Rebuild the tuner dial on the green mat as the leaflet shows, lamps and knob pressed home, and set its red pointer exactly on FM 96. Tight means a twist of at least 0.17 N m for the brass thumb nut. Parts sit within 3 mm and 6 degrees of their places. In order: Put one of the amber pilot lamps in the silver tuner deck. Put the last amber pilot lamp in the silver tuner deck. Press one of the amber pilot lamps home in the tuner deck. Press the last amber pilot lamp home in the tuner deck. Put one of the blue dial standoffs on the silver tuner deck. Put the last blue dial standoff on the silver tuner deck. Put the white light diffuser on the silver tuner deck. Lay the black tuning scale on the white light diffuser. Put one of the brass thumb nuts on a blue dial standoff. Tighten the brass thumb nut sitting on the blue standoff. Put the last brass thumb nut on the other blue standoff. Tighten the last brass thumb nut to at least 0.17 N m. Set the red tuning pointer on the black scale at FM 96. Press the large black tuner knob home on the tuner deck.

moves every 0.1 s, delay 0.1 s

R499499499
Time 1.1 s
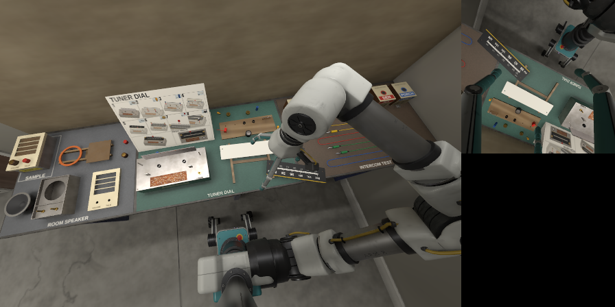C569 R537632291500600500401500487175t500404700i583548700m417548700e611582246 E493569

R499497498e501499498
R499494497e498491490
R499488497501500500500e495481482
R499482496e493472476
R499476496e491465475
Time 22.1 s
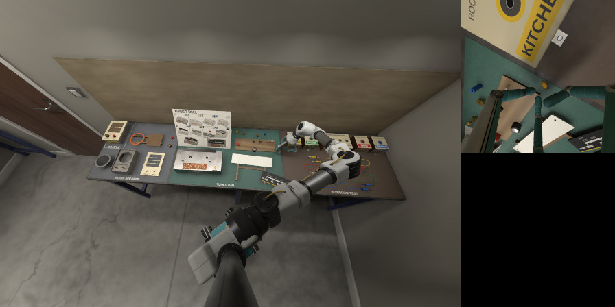C562 R595765397471596503492501400019t500484699i514508646m486508700e621653314 E465562

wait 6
R499497498
R499496498500501500500
R498493499499503500500
R496491499499507499500
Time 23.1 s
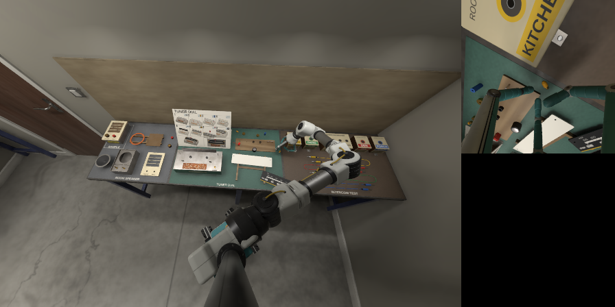C562 R595765397471596504492501400022t500483699i514508646m485509700e621652314 E465562

R489488501497518497500
R482487501495530494500
R476486502494542492500
R474487502494551491500
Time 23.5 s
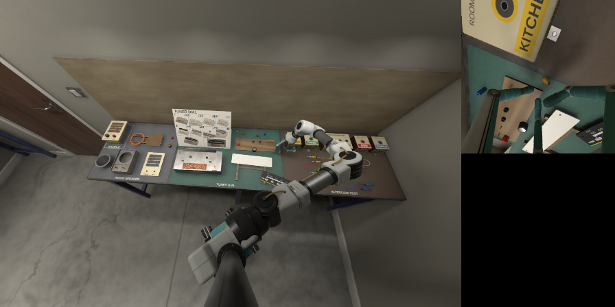C562 R592762398476597506471498404022t500483699i514508646m485509700e621650313 E465562

R479490501495557491500
R487494499497561491500
R500499495499563491500
R511504492501563492500
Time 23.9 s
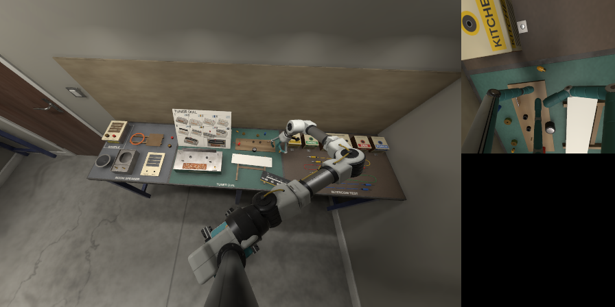C562 R587760398491599510421500438022t500483699i514508646m485509700e620646315 E465562

R517507491503557493500
R518509492504548495500
R513509494504533496500
R508508496503520498500
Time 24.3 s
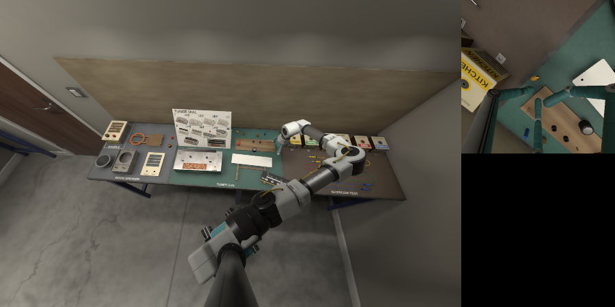C562 R594762397506599514400507494022t500483699i514508646m485509700e619644315 E465562

R503507497501510499500
R501505498
R500503498
R499502498
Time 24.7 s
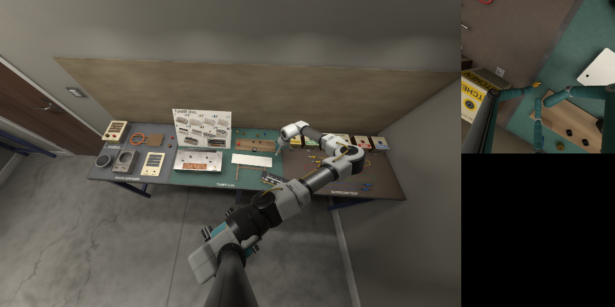C562 R595765396509599514401509506022t500483699i514508646m485509700e619644316 E465562

hold
hold
hold
hold
